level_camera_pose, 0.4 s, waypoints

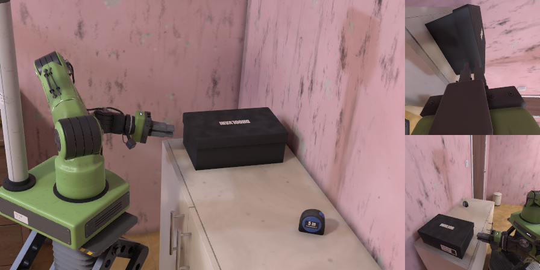R -58 910 1700, 97 19 16, 20 -98 -5, 12. Camera 1799, 3 48 88, 100 -5 0
R485728675597519516520402495012

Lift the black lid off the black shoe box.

R490740678597497525497400499012
